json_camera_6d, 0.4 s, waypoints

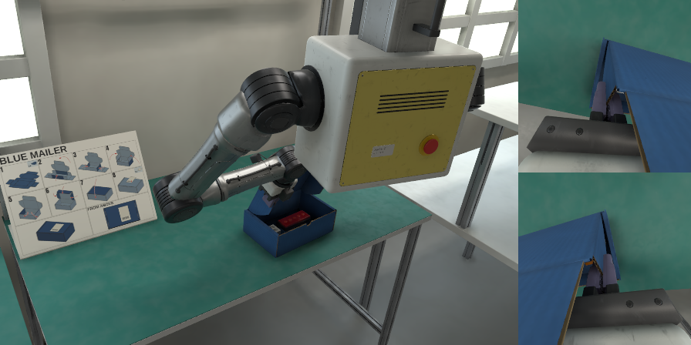R 206 24 1542, -31 62 72, 82 -20 54, 2. L 32 82 1417, -32 62 72, 75 -30 59, 3. Base. Camera 1733, 7 -87 -49
{"right": {"position": [0.206, 0.024, 1.542], "rotation": [-0.479, -0.757, 0.445, 0.819, -0.204, 0.536], "gripper": 0.002}, "left": {"position": [0.032, 0.082, 1.417], "rotation": [-0.587, -0.720, 0.370, 0.746, -0.303, 0.593], "gripper": 0.003}, "base": [0.000, 0.000, 0.000]}

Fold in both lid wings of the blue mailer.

{"right": {"position": [0.218, 0.067, 1.544], "rotation": [-0.346, -0.918, 0.194, 0.814, -0.190, 0.550], "gripper": 0.000}, "left": {"position": [0.045, 0.124, 1.419], "rotation": [-0.461, -0.880, 0.113, 0.753, -0.320, 0.575], "gripper": 0.003}, "base": [0.000, 0.000, 0.000]}
